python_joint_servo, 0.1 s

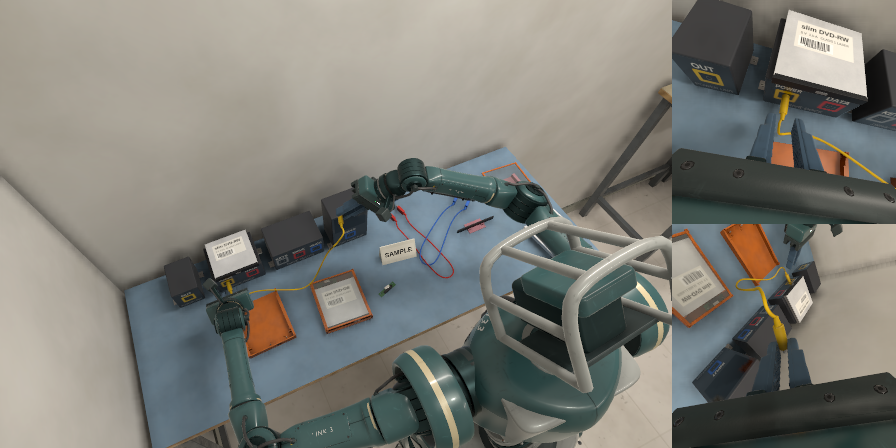R joints 83 4 -66 77 -103 61 -90, 533 176 282, 27 72 -64, 23 60 77, 11. L joints 19 76 -26 88 -107 38 8, 540 520 81, 71 -2 -71, 1 -100 3, 20. Torso joints 416. Base. Camera -62 410 1196, 52 -19 -83, -39 -92 -4
right.servo_j([1.450, 0.062, -1.152, 1.342, -1.794, 1.064, -1.571])
right.gripper.move(0.011)
left.servo_j([0.336, 1.326, -0.461, 1.543, -1.867, 0.667, 0.137])
left.gripper.move(0.020)
torso.move(0.416)
base.move(0.000, 0.000, 0.000)

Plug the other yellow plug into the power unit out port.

right.servo_j([1.458, 0.021, -1.153, 1.291, -1.782, 1.058, -1.601])
right.gripper.move(0.000)
left.servo_j([0.234, 1.526, -0.405, 1.632, -1.555, 0.604, 0.065])
